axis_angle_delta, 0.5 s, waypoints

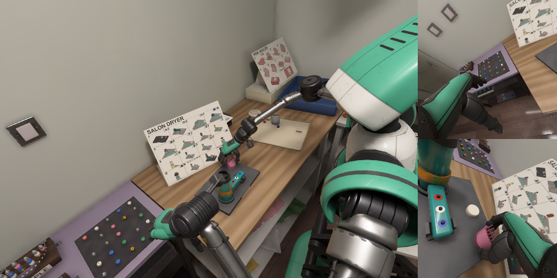R 583 -81 40, 1 -1 -100, 81 59 0, 43, tips 15 17 124, 24 75 126, 6 75 125, -10 43 56, -22 42 51. L 445 429 278, 0 0 -100, -100 0 0, 96, tips 15 12 123, 21 -106 124, 4 -106 125, -13 -107 122, -28 -104 102. Base. Camera 164 602 799, 49 -64 -59, -84 -52 -15

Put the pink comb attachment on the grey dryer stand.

right position: 0.0 0.0 0.6; gripper: 5.1; thumb: 0.0 -0.4 0.0; index: 0.0 0.3 0.0; middle: 0.0 0.4 0.0; ring: 0.0 0.0 0.0; little: 0.1 -0.1 0.1
left position: 0.0 0.0 0.0
base: 0.0 0.0 0.0
